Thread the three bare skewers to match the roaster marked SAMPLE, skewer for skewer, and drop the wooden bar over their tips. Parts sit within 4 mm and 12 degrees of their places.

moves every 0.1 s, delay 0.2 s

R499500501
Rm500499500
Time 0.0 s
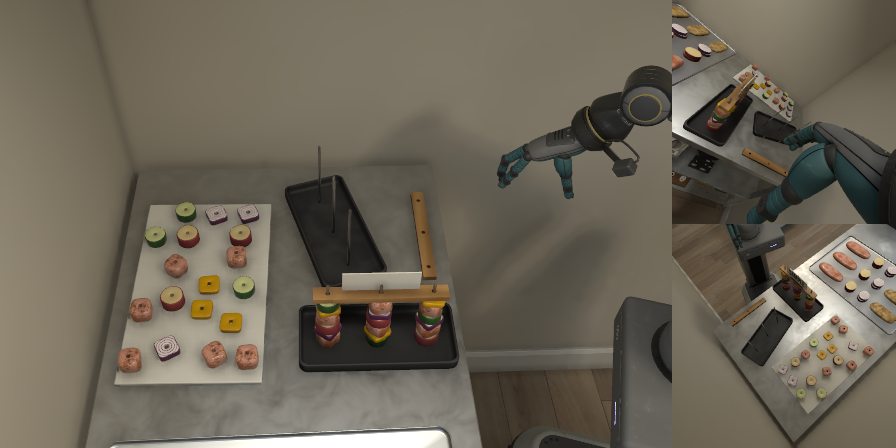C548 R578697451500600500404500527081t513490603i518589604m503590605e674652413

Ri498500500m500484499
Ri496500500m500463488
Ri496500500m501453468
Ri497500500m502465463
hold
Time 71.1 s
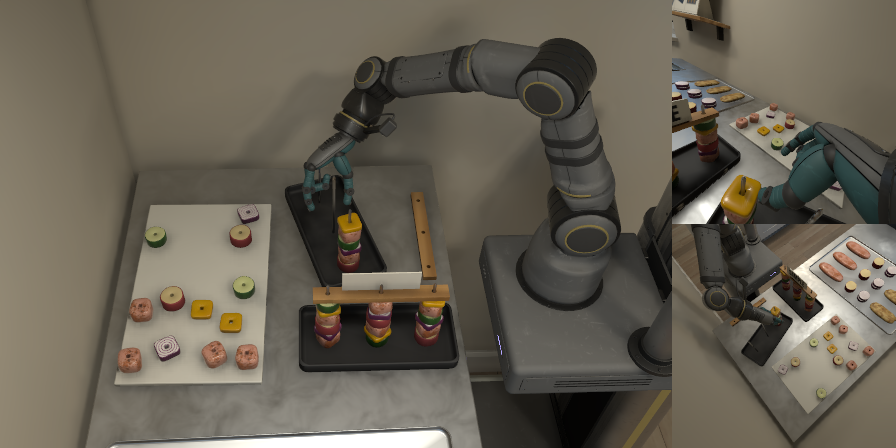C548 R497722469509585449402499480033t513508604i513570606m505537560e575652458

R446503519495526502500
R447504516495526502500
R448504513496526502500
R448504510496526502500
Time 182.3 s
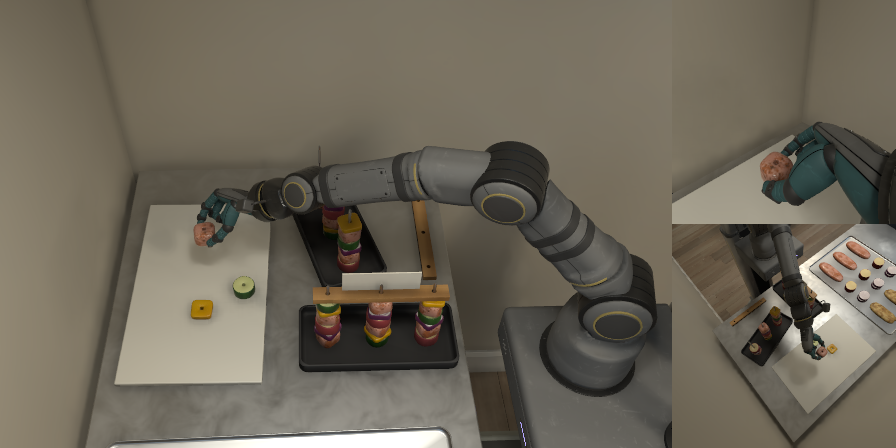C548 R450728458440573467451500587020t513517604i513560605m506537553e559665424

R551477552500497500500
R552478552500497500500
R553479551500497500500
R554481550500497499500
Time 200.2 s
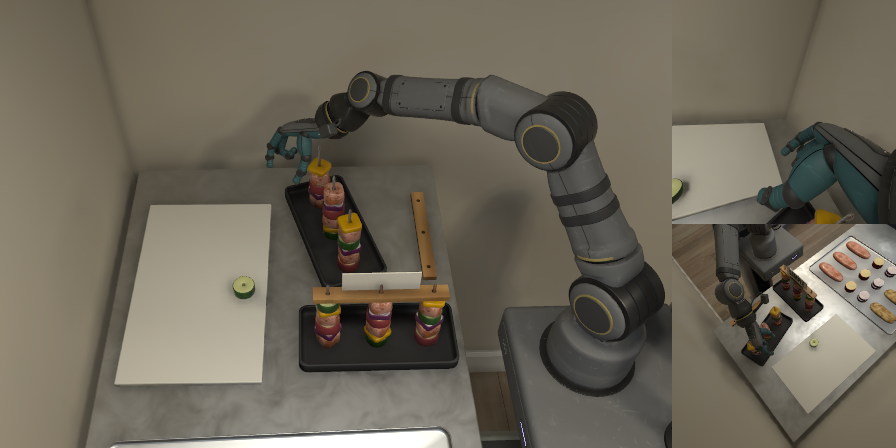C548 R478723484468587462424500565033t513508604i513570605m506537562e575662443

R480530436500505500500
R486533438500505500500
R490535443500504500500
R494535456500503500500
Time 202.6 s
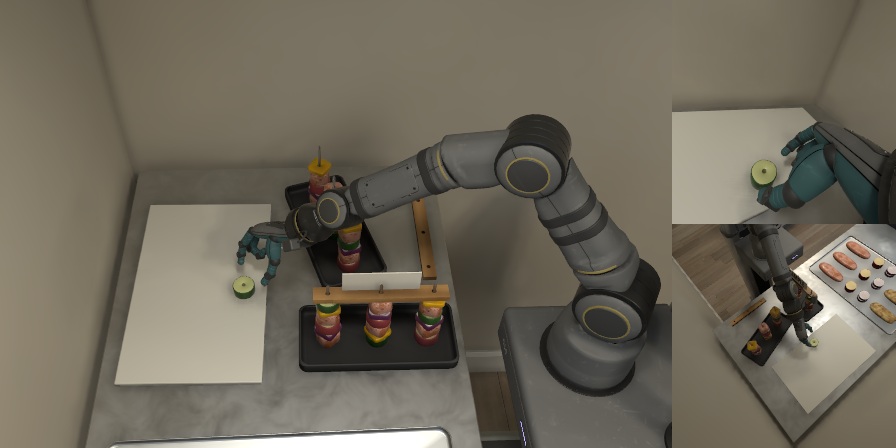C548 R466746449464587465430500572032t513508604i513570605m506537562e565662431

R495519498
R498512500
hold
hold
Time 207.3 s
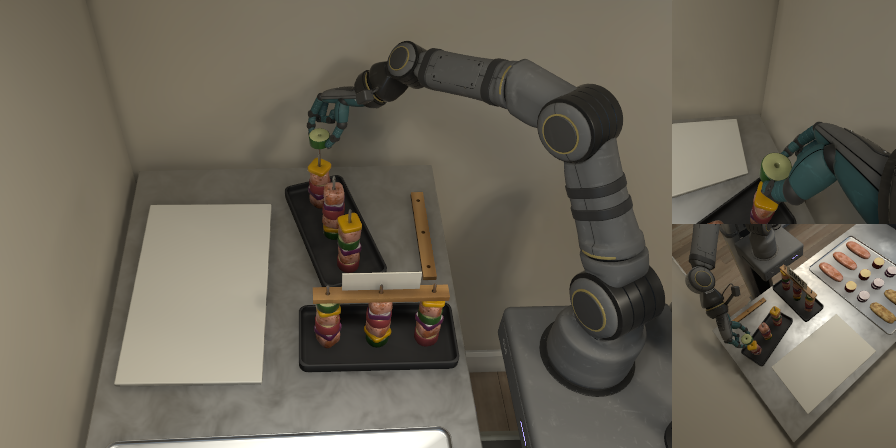C548 R495716501464587465431500572020t513516604i512560605m506538553e583659444

R500506500
R500505500
R500505500
R500505500
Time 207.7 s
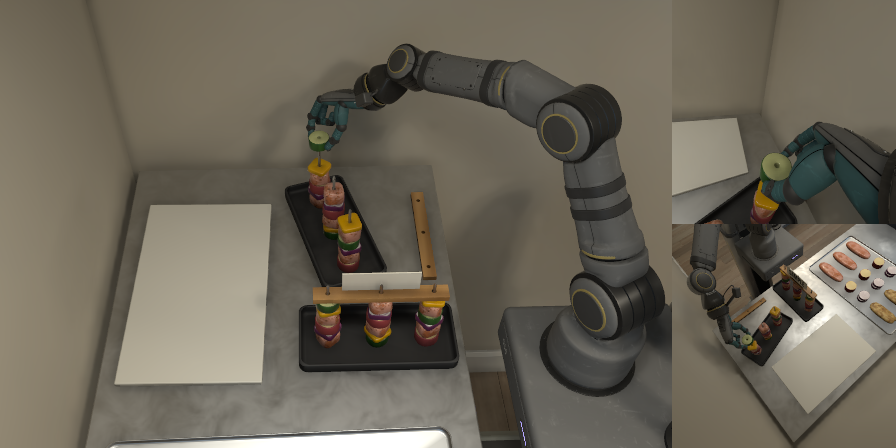C548 R495718501464587465431500572020t513516604i512560605m506538553e583659444

R500505500
R500504500
hold
hold
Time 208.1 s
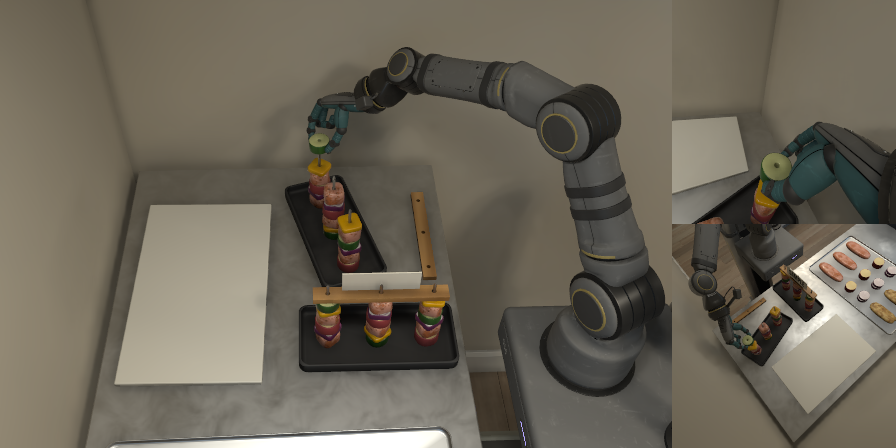C548 R495719501464587465431500572020t513516604i512560605m506538553e583659445

hold
hold
R499506500
R499513500
R499521501
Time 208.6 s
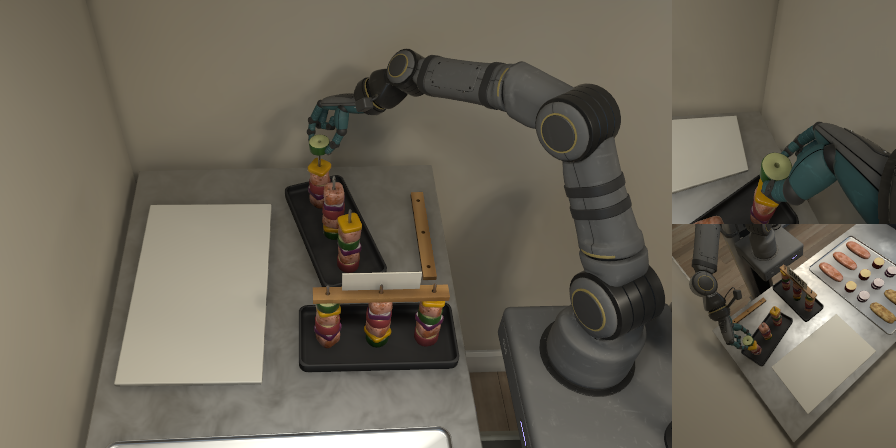C548 R495720502464587465431500572020t513517604i512560605m506538553e583659445

R500524501
R500522500
R500517500
R499511499
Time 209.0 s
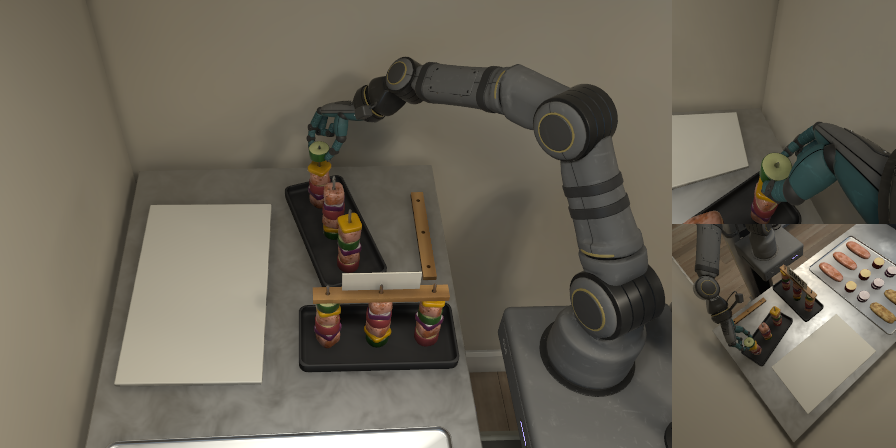C548 R495725502464587465431500572020t513516604i512560605m506538553e582661447

R500506500
hold
hold
hold
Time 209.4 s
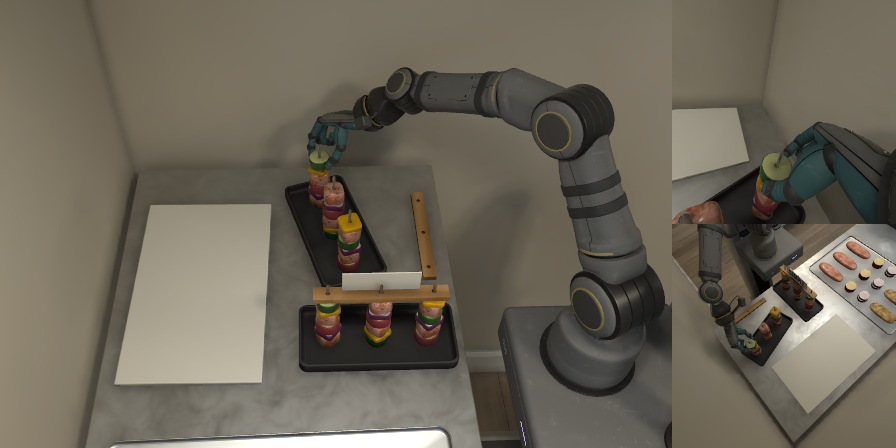C548 R495730502464587465431500572020t513516604i512560605m506538553e582662448

R499500500t500510498i502489497
R499501500t500503500i501496500
Rt500499500i500501500
Rt500499500i499501500
Rt500499500i499502500
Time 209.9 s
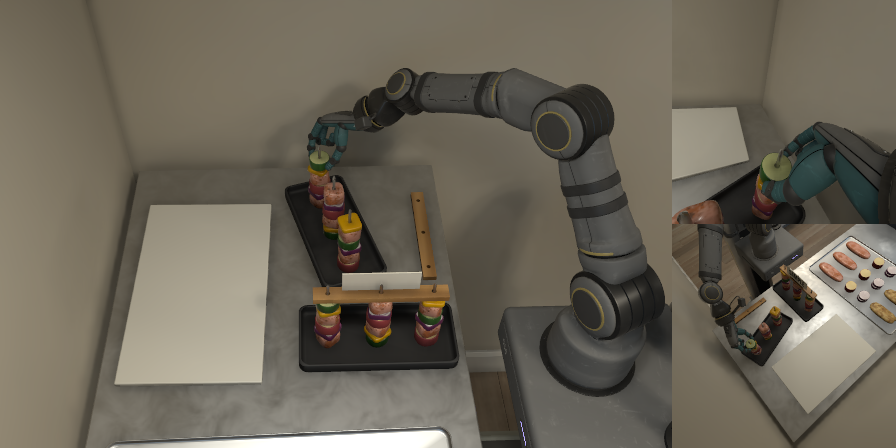C548 R495730502464587465431500572021t513516604i513560605m506538553e582662448

R500498500t500498500i500502500
R501488500t500495500i500507500m500500501
R505477500501499500500t500493500i500508500m500499505
R520474499504494499500t500496500i500506500m500498506
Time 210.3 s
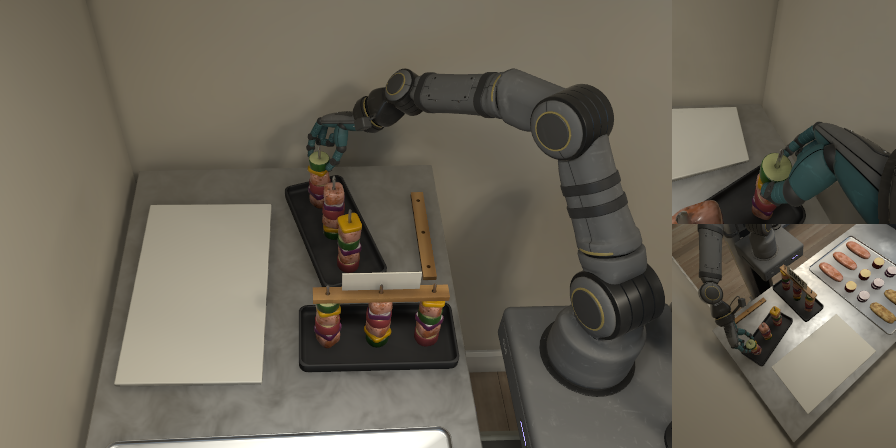C548 R495730502464587465431500572024t513514604i512563606m506538553e582662448

R538479500507488497500m500499506
R550489501509483496500i501500500m500500505
R554498502510480495500
R552507503511478495500
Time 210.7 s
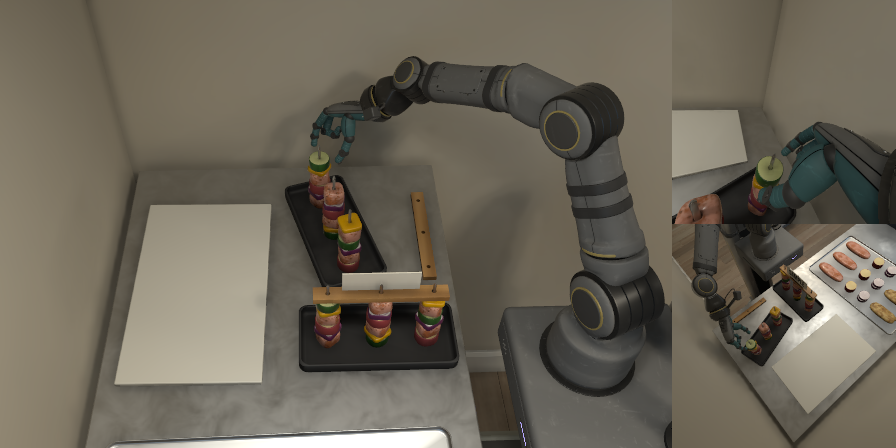C548 R500724502466588467428498569032t512508604i512570606m506536559e585659445

R548514503511477495500
R544519499511477495500
R540522493511478495500
R538523484511478495500m500500501
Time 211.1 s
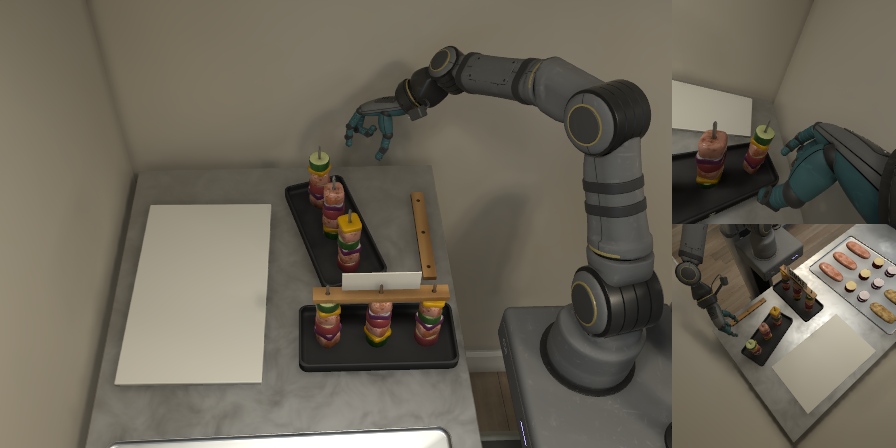C548 R517725503478593471414495551032t512508604i513570606m506537562e592657444

R536523477511478495500
R535522470511478495500
R535523467511478495500
R535526464511479495500
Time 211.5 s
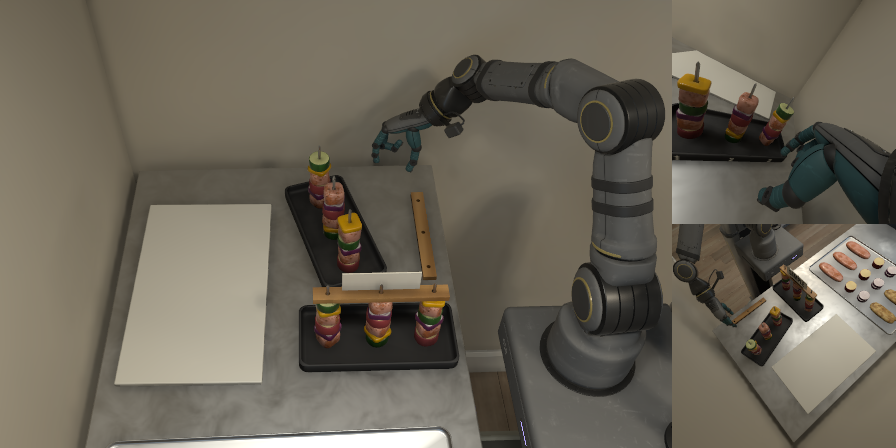C548 R530732500489597479404495528032t512508604i513570606m506537562e596655443

R534529464510480495500
R527531470507485496500
R519529478504490497500
R510521488
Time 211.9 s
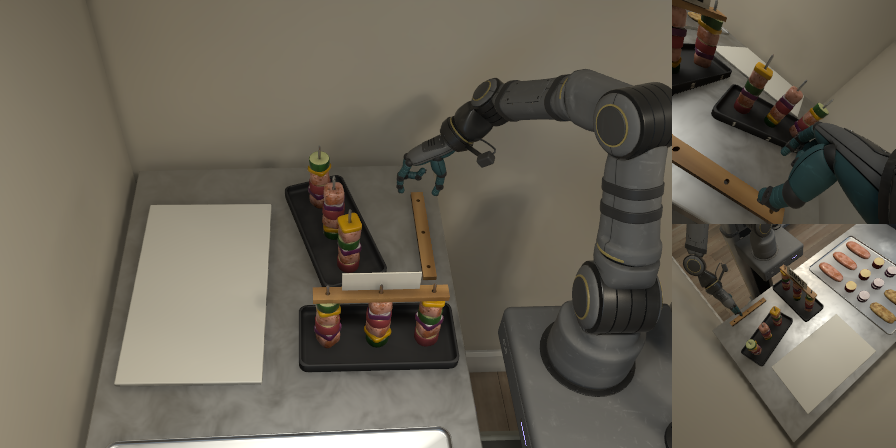C548 R541740489497599490400498505032t512508604i513570606m506537563e599652437

R504512494
hold
hold
hold
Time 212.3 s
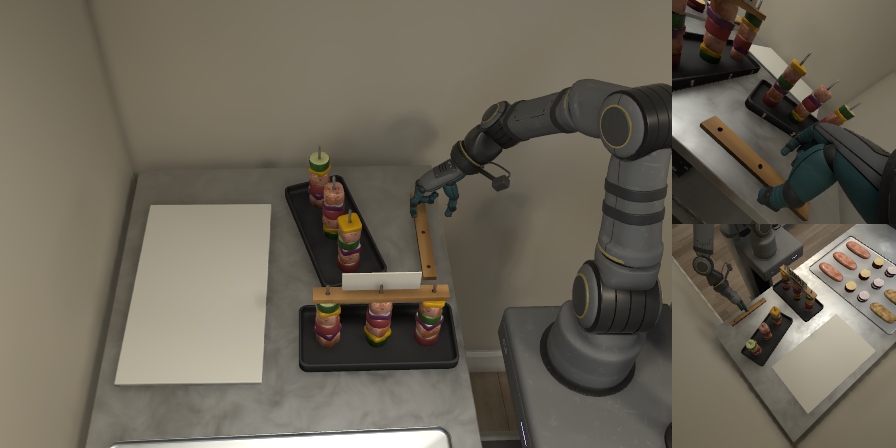C548 R546747484500600493400500496032t512508604i513570606m506537563e600652437

hold
Rt500499500i500501500
Rt500495501i501506501m499501510
Rt500489500i504513500m498510527
Rt500485499i505515499m499535539
Rt500486498i505512498m500546532
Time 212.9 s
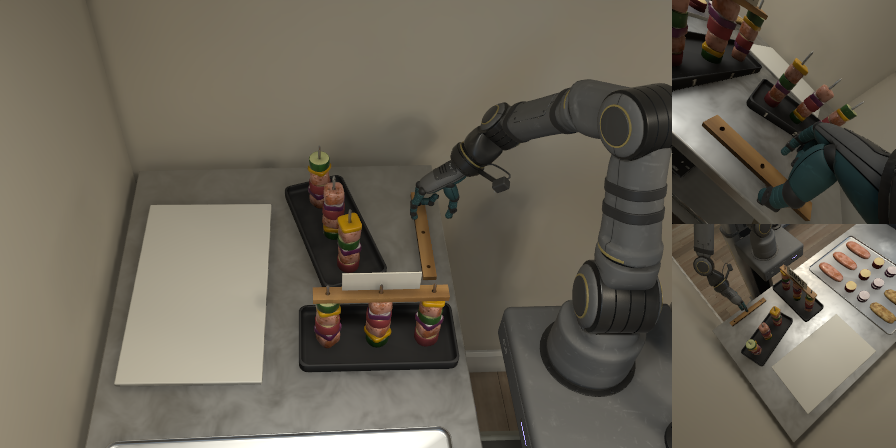C548 R546748484500600493400500496035t512507605i513572606m505536565e600652437

Ri504507499m502542515
hold
Rm501511499
Rm500504499
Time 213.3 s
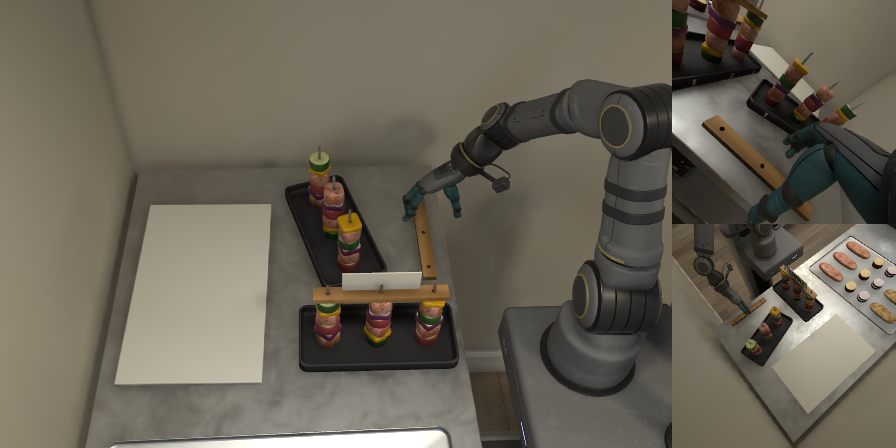C548 R546748484500600493400500496080t512491603i519588605m505579606e600652437

hold
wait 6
R499501500t500502501i500499500m500499500
R498503499t500511501i500494500m500493500
R496506499t500516501i500489500m500488500
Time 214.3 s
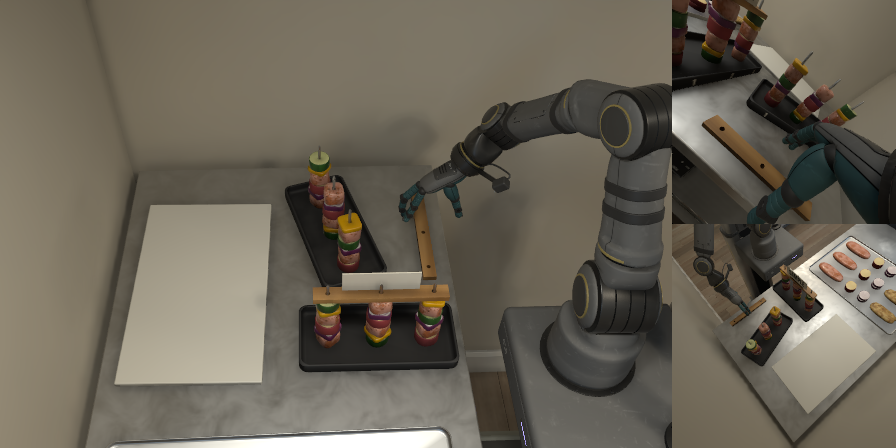C548 R546748484500600493400500496081t512489603i520588605m505590605e600652437

R495508498t500511500m500488500
R495509498t501508500i500490499m500488500
R496509497i500488500m500488500
R496509497t500502498i500492500m500488500
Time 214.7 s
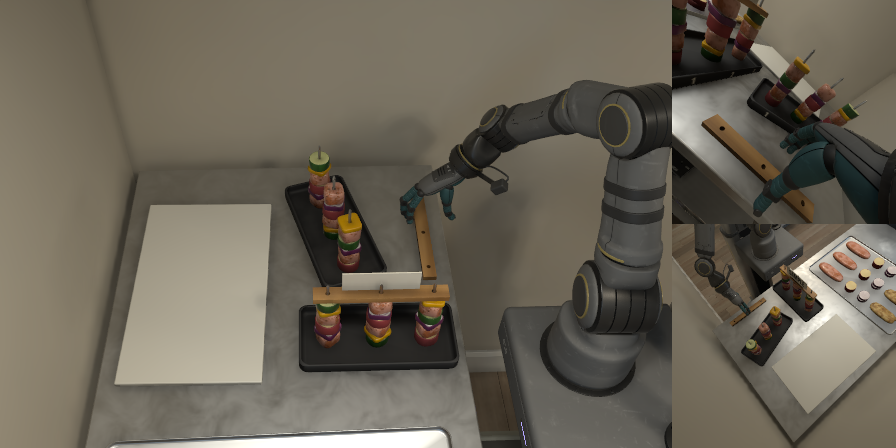C548 R546749483500600493400500496063t512502606i520577605m505579605e599652438

R496508498501500500500t500507499i500495500m500495500
R496508498t500501500i500499500m500501500
R496508498t500505500i500496500m500498500
R496508498t500502500i500498500e503503507
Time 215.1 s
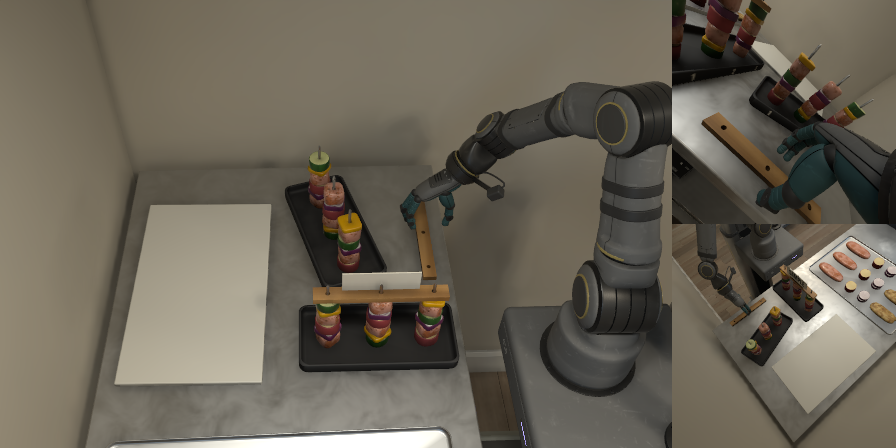C548 R545752483500600493400500496046t513507604i520567605m505566605e599653440

R497508498t500505500
R498507499t500503500i500499500m500499500
R498507499t500508500i500496500m500497500
R499507500t500501500i501500500m500499500
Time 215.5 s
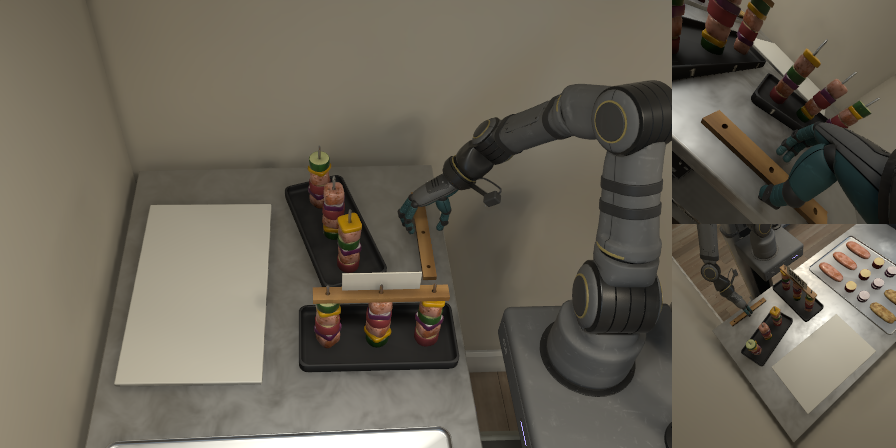C548 R544755482500600494400500496040t513511604i520564605m505564605e599654441

R499506500t500501500i500501500m500501500
R499505500
R499504500m500501500
hold
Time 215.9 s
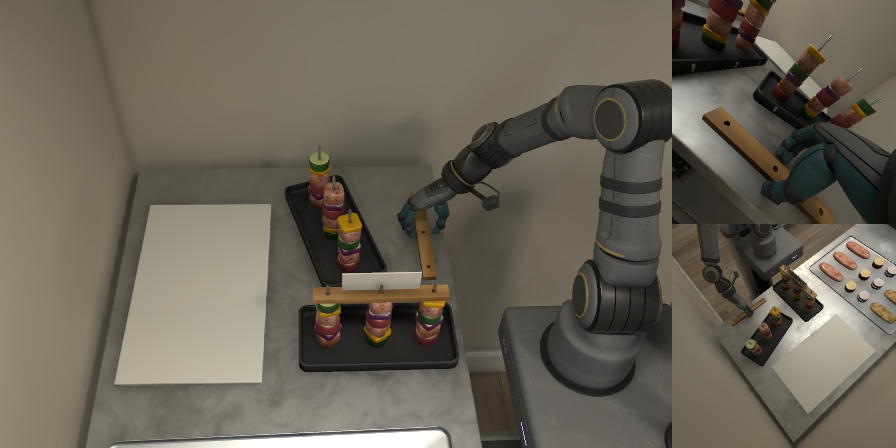C548 R543757482500600494400500496035t513515604i520563605m505563605e600655443

hold
hold
Rt500505500i500495500m500496500
hold
hold
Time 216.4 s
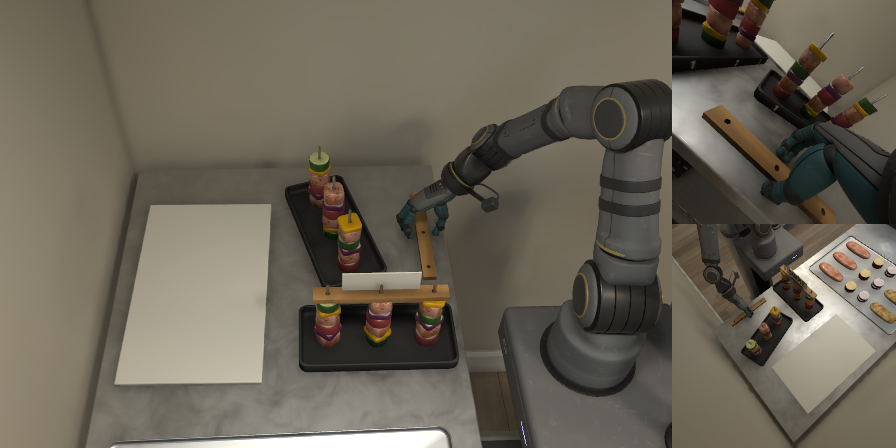C548 R543758482500600494400500496036t513515604i520564605m505564605e600655444

Rt500504500i500495500m500496501
Rt500504500m500496501
Rt500504500i500495500m500496500
Rt500504500i500495500m500495500
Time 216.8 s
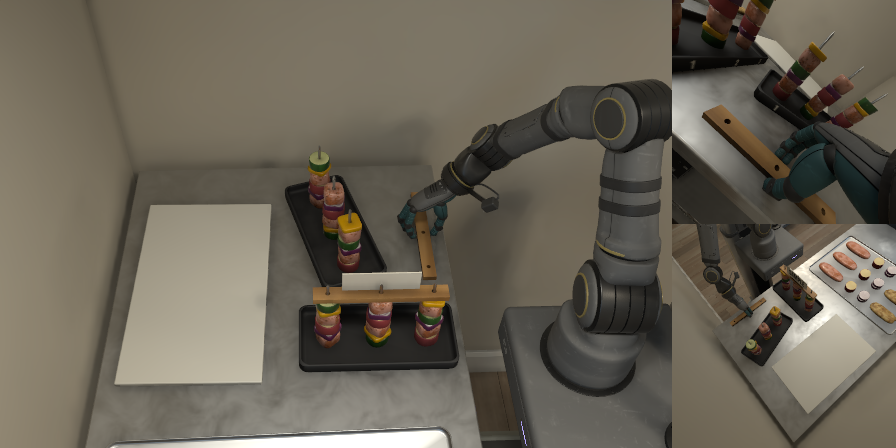C548 R543758482500600494400500496027t513520604i520558605m505560605e600655444

Rt500499500i500501500m500495500
Ri500501500m500498501
Rt501511497i499494498m500497498
Rt502522493i499488497m500493497
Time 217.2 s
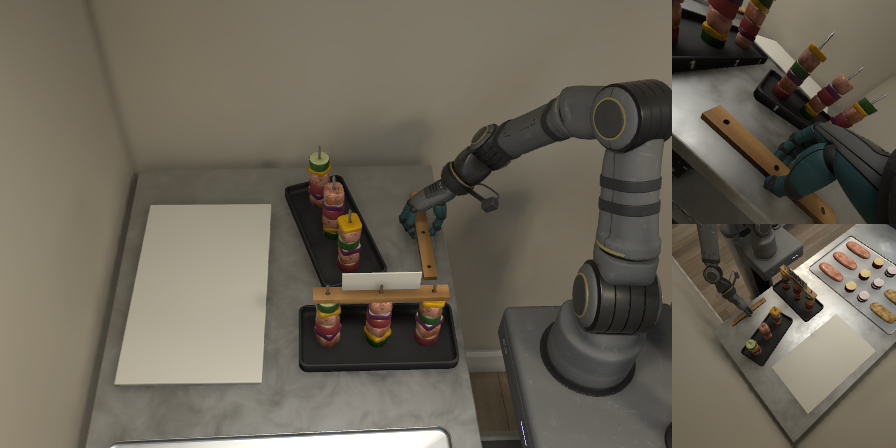C548 R543758482500600494400500496022t513521605i520555606m505556605e600655444

Rt503528489i498486495m499489495
hold
Rt502526490i498486495
hold
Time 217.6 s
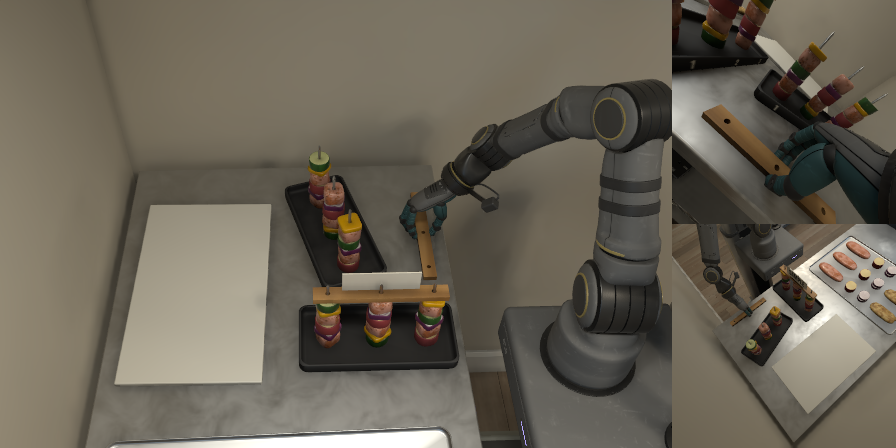C548 R543758482500600494400500496019t513524604i520555605m506555604e600655444

hold
hold
Rt504525490
hold
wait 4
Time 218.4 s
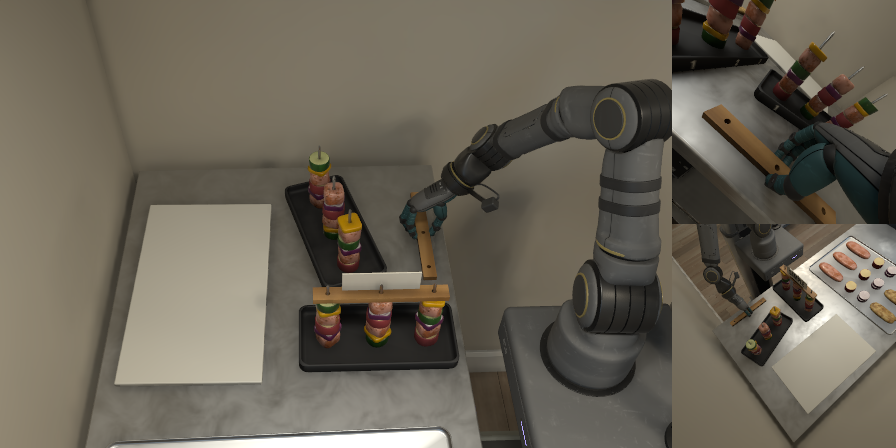C548 R543758482500600494400500496018t513524604i520554605m505555604e600655444

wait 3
R499488500
R497476500
R488461500500497500500
R478452500500493500500
R466448500500488500500
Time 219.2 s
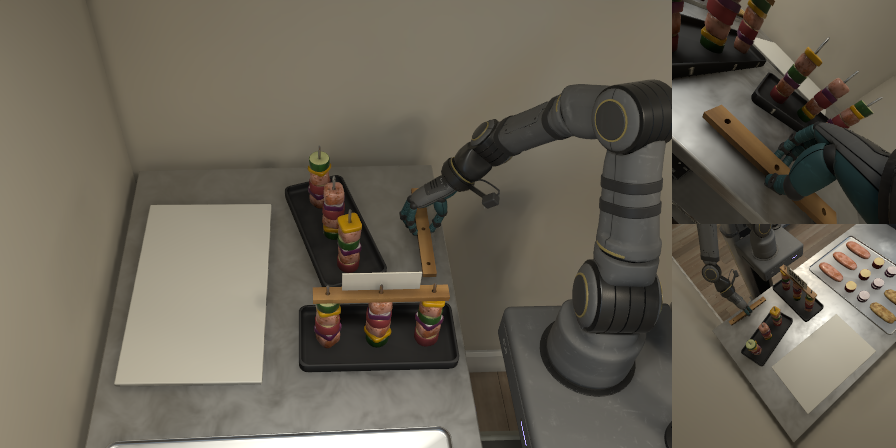C548 R543754482500600494400500496018t514524604i520555605m505555604e600654442

R458447500500486500500
R453449500500485500500
R450450500500485500500
R448453500499486500500
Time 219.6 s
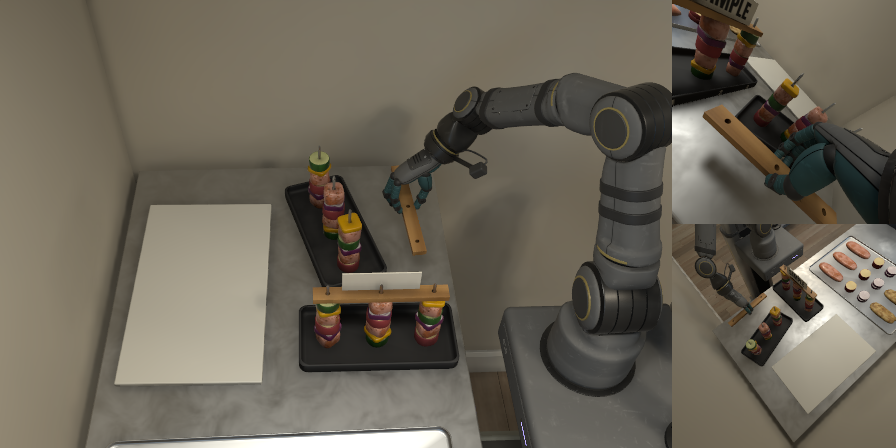C548 R533738482501600494401500484018t514524604i520555605m505555604e597652437

R446455500499488500500
R446458500
R447463499
R454474499
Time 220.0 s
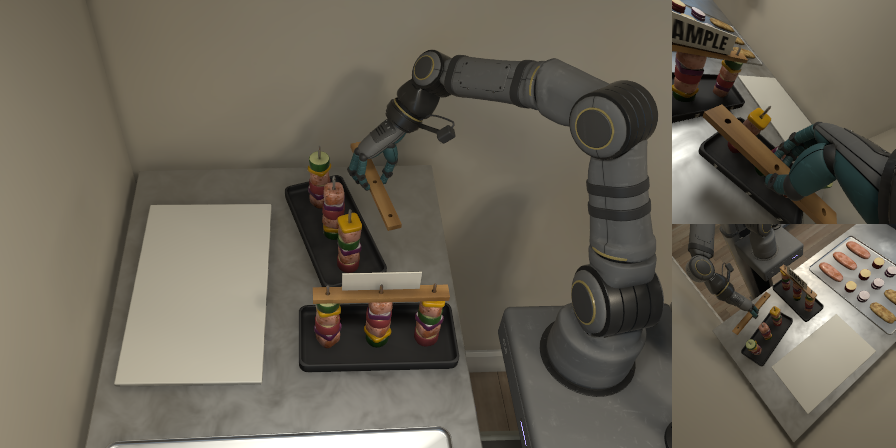C548 R517723482502600493405500470018t514524604i520555605m505555604e592654441

R463485499
R477494500
R488498500
hold
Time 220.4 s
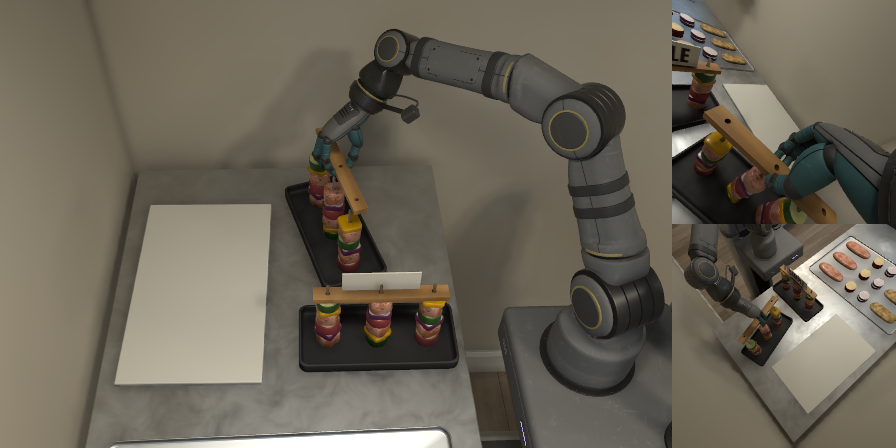C548 R503715482503600493405500468018t514524604i520555605m505555604e584659445

hold
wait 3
R500501500
R499503500
R499505500500499500500
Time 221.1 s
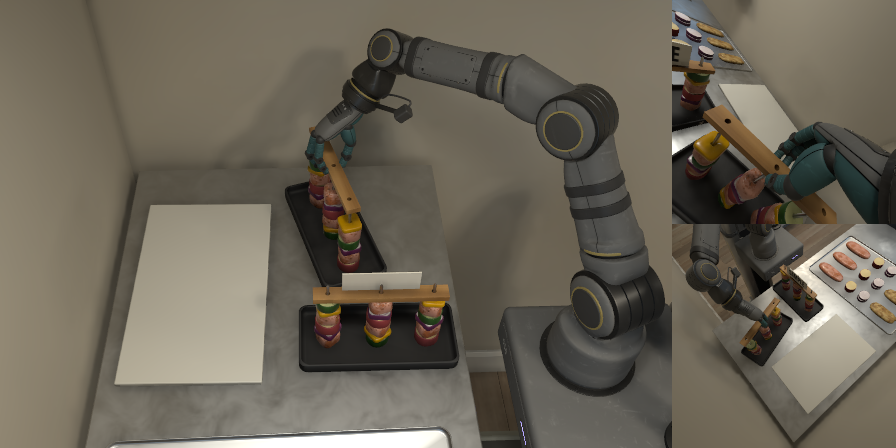C548 R501715482502600493405500468018t514524604i520555605m505555604e583660446

R499506500500499499500
R499507500
R499507500
R500508500
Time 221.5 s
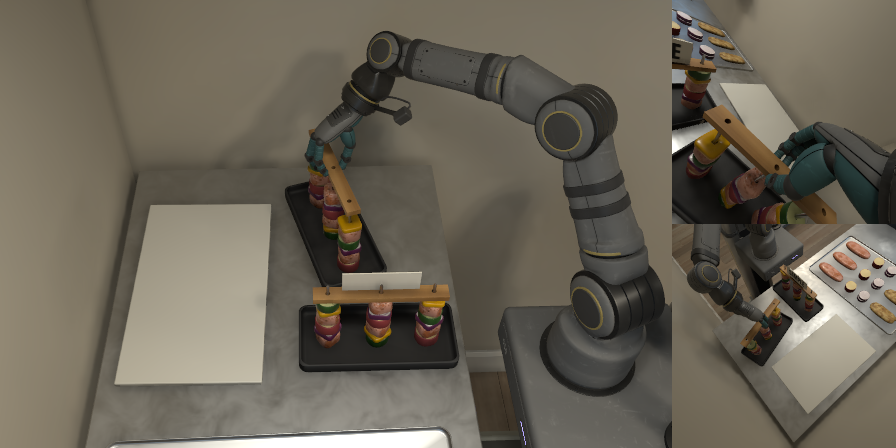C548 R501716482502600493405500467018t514524604i520555605m505555604e583660446

R500507500
R500507500
R500506500
R500506500
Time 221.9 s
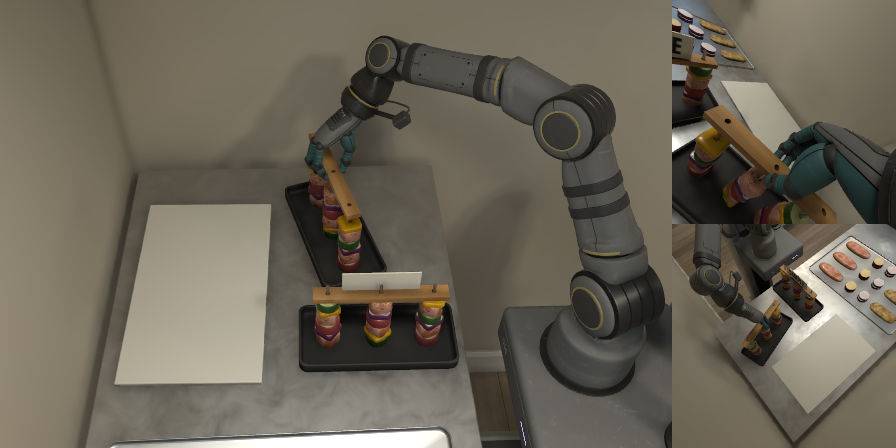C548 R501718482503600493405501467018t514524604i520555605m505555604e582661447

R500506500
R499505500
hold
hold
